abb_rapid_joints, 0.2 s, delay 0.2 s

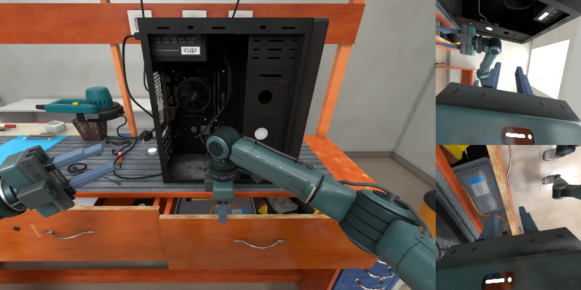R joints 73 8 -69 71 68 -101 -32, 521 -11 940, 0 0 -100, -100 0 0, 45. L joints 4 79 -10 120 8 34 -16, 432 212 1160, 44 -88 20, -9 18 98, 32. Torso joints 405. Base. Head 0 29. Camera 120 1 1360, 88 0 -48, 0 -100 0
T_ROB_R: MoveAbsJ [73.0,7.9,-68.9,71.4,67.6,-101.3,-31.9], vmax, fine, tool0;
T_ROB_R: g_MoveTo 45.0;
T_ROB_L: MoveAbsJ [4.5,79.2,-10.1,120.0,7.9,33.7,-16.4], vmax, fine, tool0;
T_ROB_L: g_MoveTo 31.6;
Set_torso [404.6];
Set_base [0.0,0.0,0.0];
Set_head [0.1,28.5];

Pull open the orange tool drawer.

T_ROB_R: MoveAbsJ [70.4,7.9,-70.2,70.5,65.6,-98.2,-33.0], vmax, fine, tool0;
T_ROB_L: MoveAbsJ [4.2,78.9,-9.8,119.9,7.9,33.6,-16.7], vmax, fine, tool0;
